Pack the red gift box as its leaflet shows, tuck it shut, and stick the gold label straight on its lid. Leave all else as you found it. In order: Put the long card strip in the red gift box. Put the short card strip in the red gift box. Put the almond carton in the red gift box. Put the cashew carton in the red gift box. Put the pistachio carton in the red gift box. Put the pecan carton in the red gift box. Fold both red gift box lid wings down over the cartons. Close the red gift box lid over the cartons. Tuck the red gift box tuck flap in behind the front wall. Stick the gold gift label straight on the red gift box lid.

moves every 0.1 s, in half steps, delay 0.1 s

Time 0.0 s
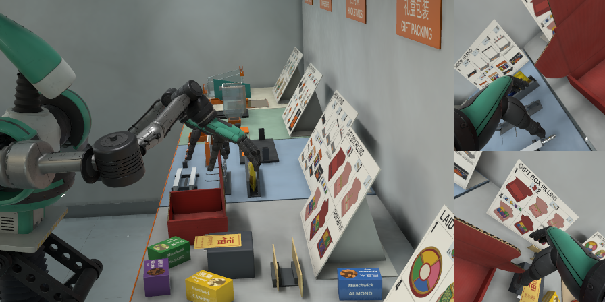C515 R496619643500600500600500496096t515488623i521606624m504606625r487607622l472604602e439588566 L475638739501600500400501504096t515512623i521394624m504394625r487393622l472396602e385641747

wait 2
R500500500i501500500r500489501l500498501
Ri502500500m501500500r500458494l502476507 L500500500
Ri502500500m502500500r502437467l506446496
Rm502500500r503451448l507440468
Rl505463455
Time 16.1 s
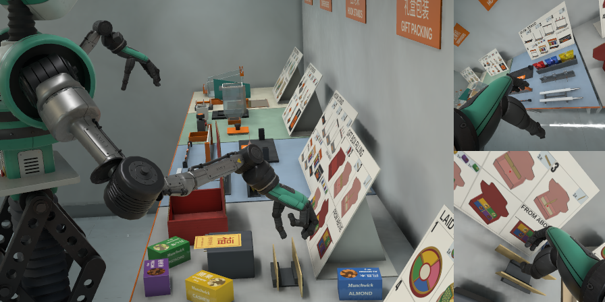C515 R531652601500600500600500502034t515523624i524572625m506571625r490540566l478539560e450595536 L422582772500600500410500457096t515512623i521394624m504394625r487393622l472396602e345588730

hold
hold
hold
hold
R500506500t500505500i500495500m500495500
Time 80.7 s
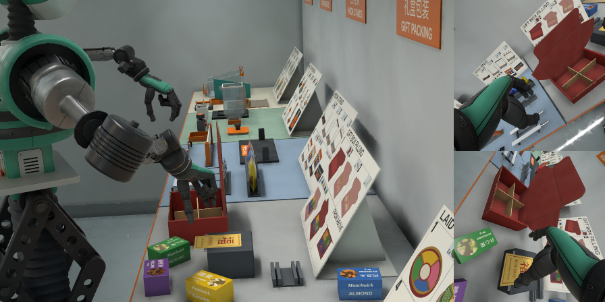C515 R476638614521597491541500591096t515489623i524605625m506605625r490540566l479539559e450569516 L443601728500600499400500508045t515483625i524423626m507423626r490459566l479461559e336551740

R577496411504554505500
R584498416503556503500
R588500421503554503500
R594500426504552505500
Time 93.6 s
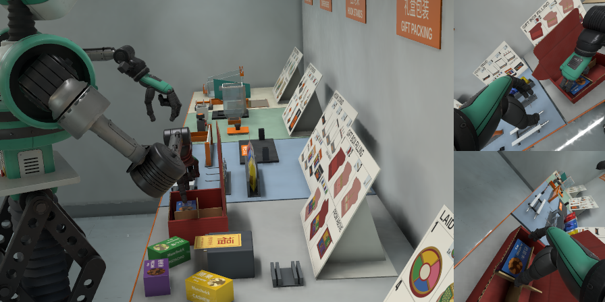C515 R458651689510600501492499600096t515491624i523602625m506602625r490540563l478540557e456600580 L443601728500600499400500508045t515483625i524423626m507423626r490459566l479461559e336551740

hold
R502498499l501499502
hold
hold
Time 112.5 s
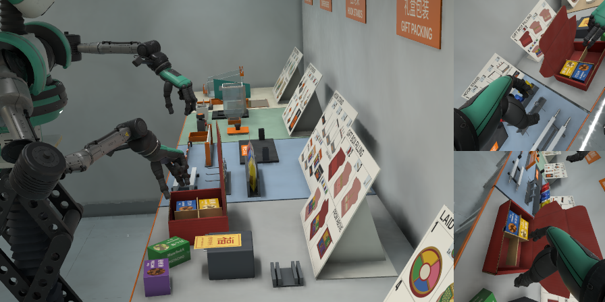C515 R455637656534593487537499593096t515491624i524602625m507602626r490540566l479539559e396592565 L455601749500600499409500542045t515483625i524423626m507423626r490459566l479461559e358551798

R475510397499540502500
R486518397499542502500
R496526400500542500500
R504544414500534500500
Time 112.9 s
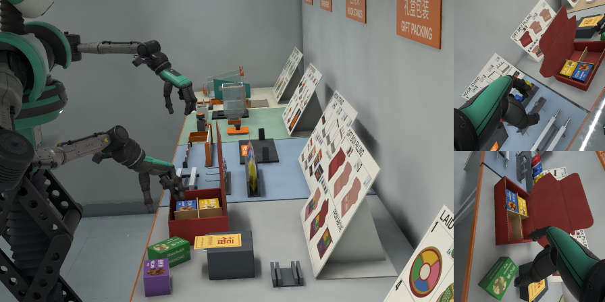C515 R451640635528594479562499579096t515491624i524602625m507602626r490540566l479539559e384582553 L455601749500600499409500542045t515483625i524423626m507423626r490459566l479461559e358551798

R505558436498524499500
R505554464497514501500
R502538485
R501520498500502500500
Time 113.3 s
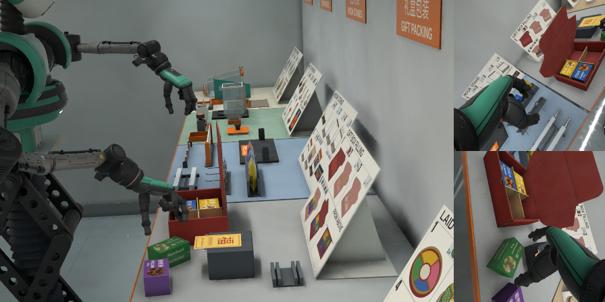C515 R451650623524594474573500568096t515491624i524602625m507602626r490540566l479539559e379578550 L455601749500600499409500542045t515483625i524423626m507423626r490459566l479461559e358551798

hold
hold
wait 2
Rt500497500i500503500m500503500
hold
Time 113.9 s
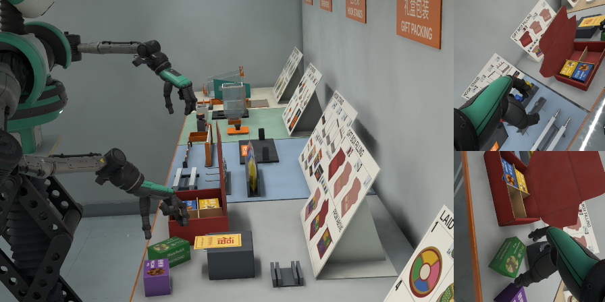C515 R451652623524593474573500568096t515491624i524602625m507602626r490540566l479539559e379580551 L455601749500600499409500542045t515483625i524423626m507423626r490459566l479461559e358551798

hold
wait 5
R501504498
R501512498
R503524499
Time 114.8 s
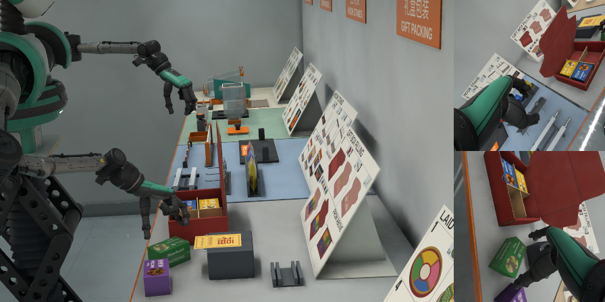C515 R452652623524593474573500568096t515489623i524603625m507605626r490540566l479539559e379580551 L455601749500600499409500542045t515483625i524423626m507423626r490459566l479461559e358551798

R503536499498498499500
R503542499
R503540499
R502530501
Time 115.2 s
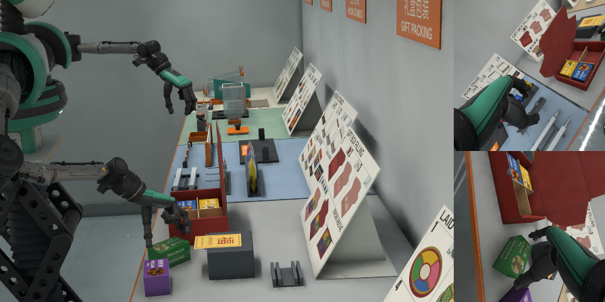C515 R452658623525593474573500569096t515489623i524603625m507605626r490540566l479539559e378583553 L455601749500600499409500542045t515483625i524423626m507423626r490459566l479461559e358551798

R500520500
R500510500
hold
hold
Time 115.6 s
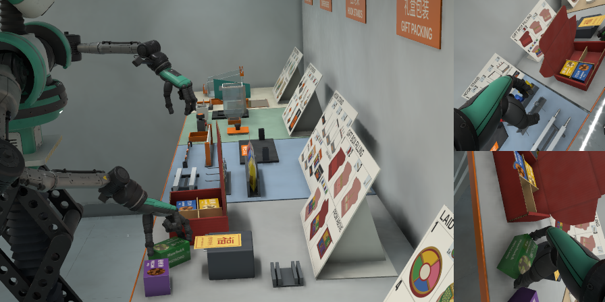C515 R452663623525593474573500569096t515489623i524603625m507605626r490540566l479539559e378586554 L455601749500600499409500542045t515483625i524423626m507423626r490459566l479461559e358551798

hold
Rt500509501i500496500m500496499
Ri500496500
Rt500504501i500502500m500495500
Rt500502501m500494500
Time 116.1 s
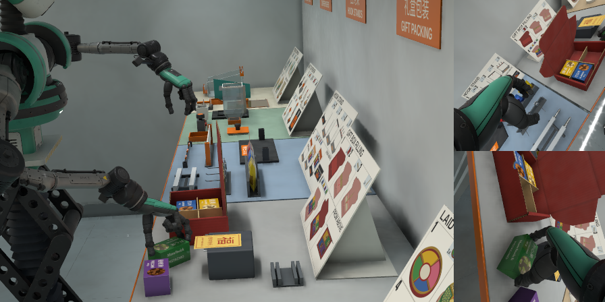C515 R452663623525593474573500569094t515492623i524601626m507601625r490540566l479539559e378586554 L455601749500600499409500542045t515483625i524423626m507423626r490459566l479461559e358551798

R498500499499500502500m500494500
Rm500495501
R500500500t500505501i500499500m500499500
Rt500510502i500497501m500497500r500500499l500500499
Rt500514502i500496501m500495500r500500497l500500497
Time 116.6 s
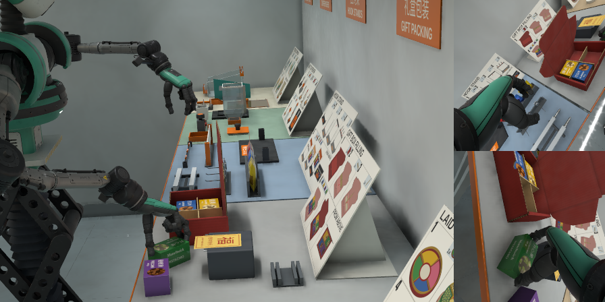C515 R452663623525593474573500569092t515492624i523602626m506597625r490540566l479539559e378586554 L455601749500600499409500542045t515483625i524423626m507423626r490459566l479461559e358551798

Rt500515502m500494500
Ri500496501m500493500r500500497l501500497
Rt500512502m500492500r500500497
R500498500t500511502m500491500l501501498
R500492500r500500497l500500498
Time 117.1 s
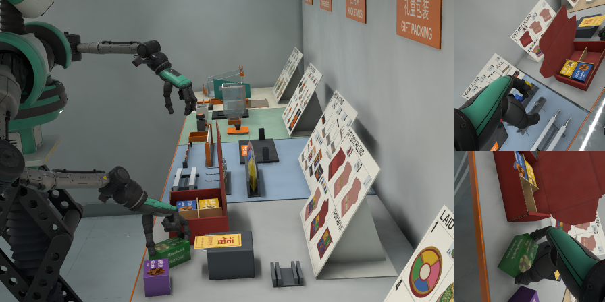C515 R452663623525593474573500569089t515495624i523601626m507598625r491540562l479539555e378586554 L455601749500600499409500542045t515483625i524423626m507423626r490459566l479461559e358551798

R500480500
R502468501r500501497l500500498
R502454501
R501440503
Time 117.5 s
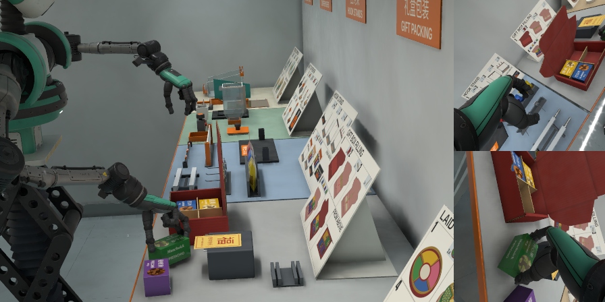C515 R452660623525593473573500569089t515495625i524601626m507597625r491540559l479539553e378584553 L455601749500600499409500542045t515483625i524423626m507423626r490459566l479461559e358551798

R503424506500496500500r499501499l500501499
R505410515500490500500
R509404528500482500500
R511406544500470500500t499511502r500501499l500501499
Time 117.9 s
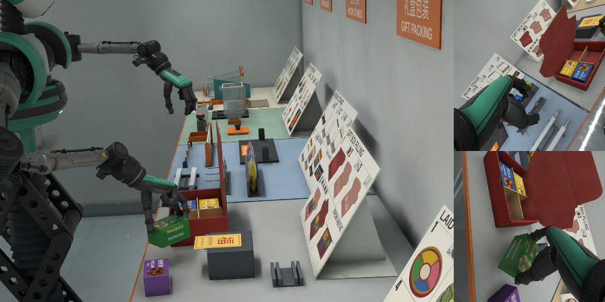C515 R453645625526593474571500571089t515495625i524601626m507597625r490541557l479540552e380578550 L455601749500600500409500542045t515483625i524423626m507423626r490459566l479461559e358551798

R516422563500458500500
R525442580500448500500
R533470589501442503500
R542494594502442501500
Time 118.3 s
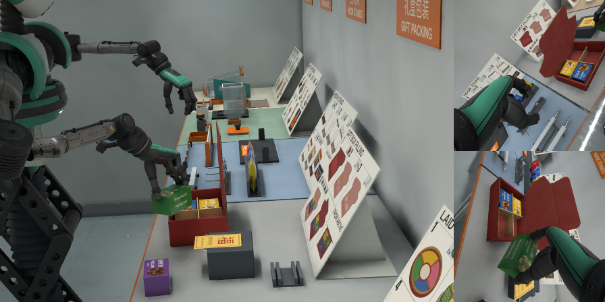C515 R456630637532593482549500587089t515495625i524600626m507597625r490542556l478541551e387577552 L455601749500600500409500542045t515483625i524423626m507423626r490459566l479461559e358551798

R547516593502446501500
R550530588500450500500
R550542576500456500500
R549552566501464498500
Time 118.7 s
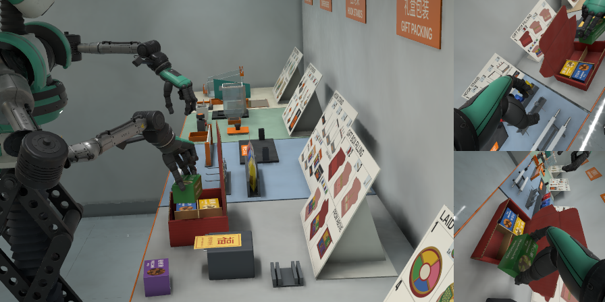C515 R466631656535593495513501599089t515495625i524600626m507597625r490542556l478541551e401586564 L455601749500600500409500542045t515483625i524423626m507423626r490459566l479461559e358551798

R541552549503474499500
R527540532503484499500
R512526514500492500500
R504510505
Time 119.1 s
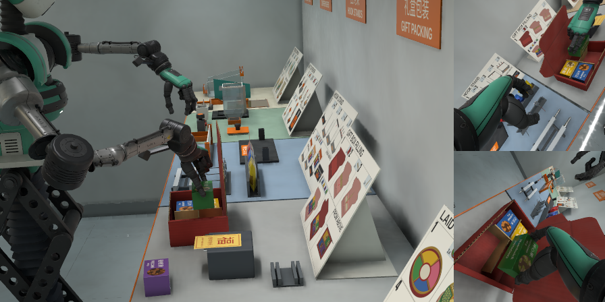C515 R474641667535593503493500600089t515495625i524600626m507597625r490542556l478541551e409591576 L455601749500600500409500542045t515483625i524423626m507423626r490459566l479461559e358551798

hold
hold
hold
hold
R506502497
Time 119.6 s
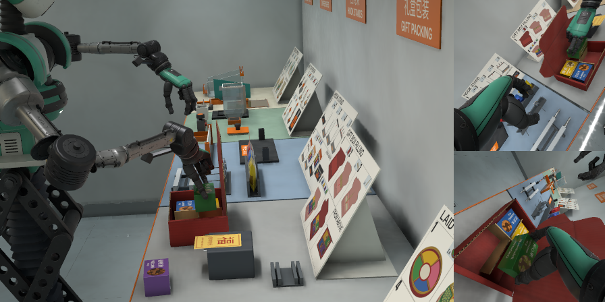C515 R474642668536593503491500600089t515495625i524600626m507597625r490542556l478541551e410592577 L455601749500600499409500542045t515483625i524423626m507423626r490459566l479461559e358551798

R513506494
R519516491501502503500
R519526491500502504500
R513534494
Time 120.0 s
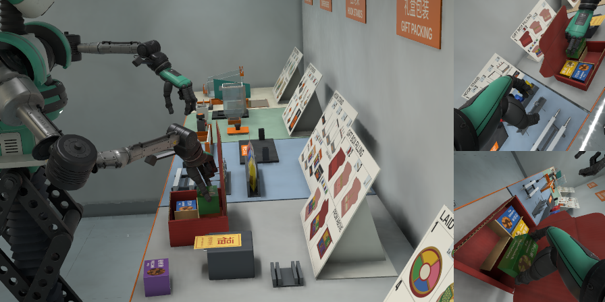C515 R477644666534594503492500600089t515495625i524600626m507597625r490542556l478541551e410592578 L455601749500600499409500542045t515483625i524423626m507423626r490459566l479461559e358551798

R503536499
R495534504
R495528504
R496526502
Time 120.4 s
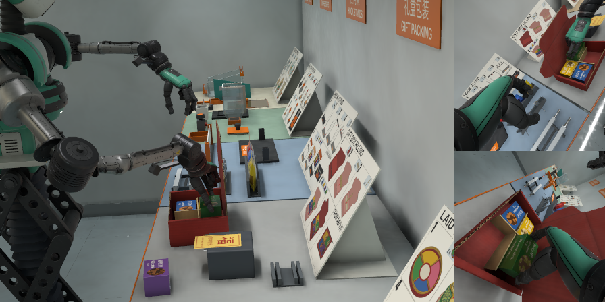C515 R478652666534594502492500600089t515495625i524600626m507597625r490542556l478541551e410594580 L455601749500600500409500542045t515483625i524423626m507423626r490459566l479461559e358551798

R498528499
R500522500
R502512501
R500504500
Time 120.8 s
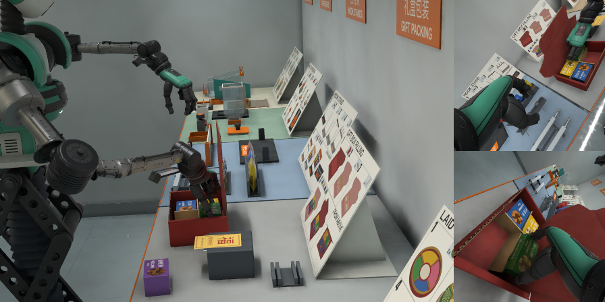C515 R477657667534594502492500600089t515495625i524600626m507597625r490542556l478541551e409596582 L455601749500600500409500542045t515483625i524423626m507423626r490459566l479461559e358551798

hold
hold
hold
hold
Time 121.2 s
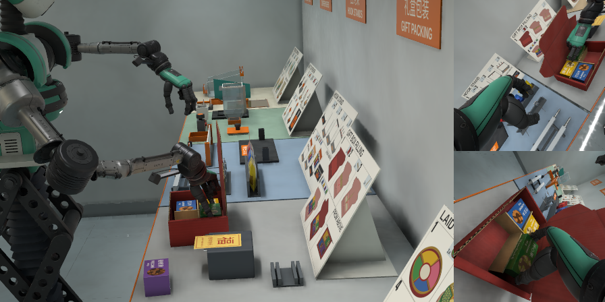C515 R477657666534594502492500600089t515495625i524600626m507597625r490542556l478541551e409596582 L455601749500600499409500542045t515483625i524423626m507423626r490459566l479461559e358551798

hold
Rt500505501i500499501m500496501
Rt501500500i500499500m500499500
Rt500499500i500501500m500501500
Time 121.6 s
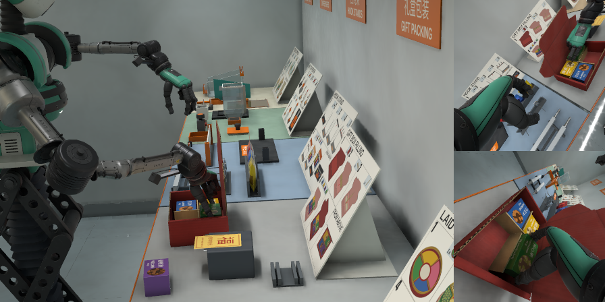C515 R477657666534594502492500600090t515494625i524602626m507598625r490542556l478541551e409596582 L455601749500600499409500542045t515483625i524423626m507423626r490459566l479461559e358551798

Rt500499500m500502500
R500496500i500503499m500502500
R500490500m500503500r500499501l500499501
R500476500m500503500r500497503l501498503
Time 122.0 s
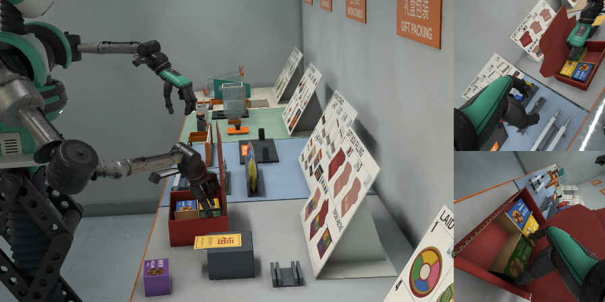C515 R477657666534594502492500600092t515492624i523600626m507599625r490542556l478541551e409596582 L455601749500600499409500542045t515483625i524423626m507423626r490459566l479461559e358551798

R500464500t500499500i500502499r500499506l500499505
R500460500r500500505l500499503
R500470500r500499503l500500502
R500482500r500500502l500500502
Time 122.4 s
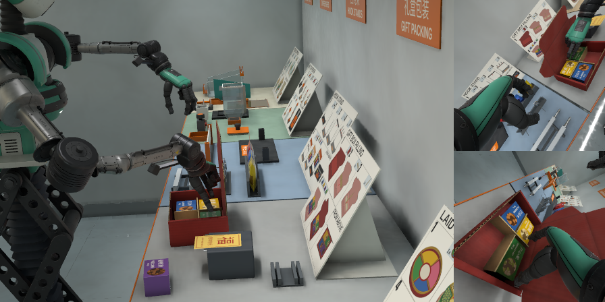C515 R477650666534594502492500600093t515492624i523598627m507602625r490540562l478539555e410594580 L455601749500600499409500542045t515483625i524423626m507423626r490459566l479461559e358551798

Rr500500502
Rr500500502
Rr500500502l501500502
Rr500500502
hold
Rl500500501
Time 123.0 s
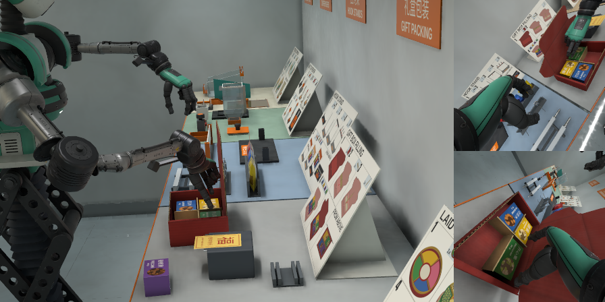C515 R478649666534594502492501600093t515492624i523598627m507602625r490540566l479539559e410593580 L455601749500600499409500542045t515483625i524423626m507423626r490459566l479461559e358551798

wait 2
R500492500t500505500i501501499m500495500
R500484500i501497499e506488494
R500468500t500505500m500495500
R498458496500502500500t500501500i500504499m500499500
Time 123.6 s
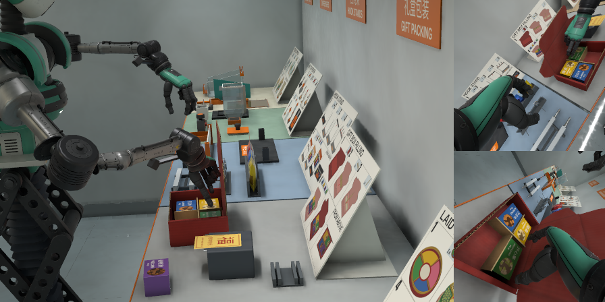C515 R478646666534594502492501600085t515496624i524594627m507598625r490540566l479539559e411593579 L455601749500600499409500542045t515483625i524423626m507423626r490459566l479461559e358551798

R493452484501512503500t500507501i500504500m500496500r500500499l500500499
R485452466500526507500t500501500i500500499m499500500r500501500l501500500
R476466439501542510500t500504500i500498499m500498500
R469482414502552513500t500507501i500497500m500497500r500500498l500500498
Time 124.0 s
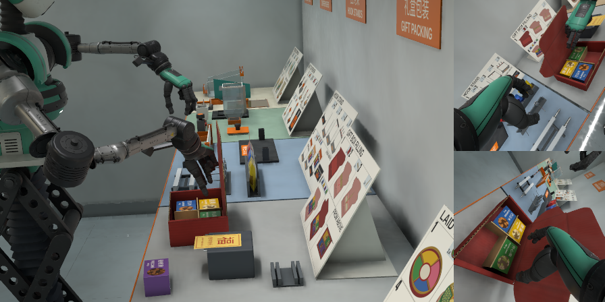C515 R476637662531595498504500600081t515500625i524596626m506595625r490540566l479539559e410589575 L455601749500600499409500542045t515483625i524423626m507423626r490459566l479461559e358551798

R463500402502558513500t500499500i500500499m500499500r499500500l500500501
R462508399505558512500i500498500r500500501
R462514399505556512500
R462518399505556512500
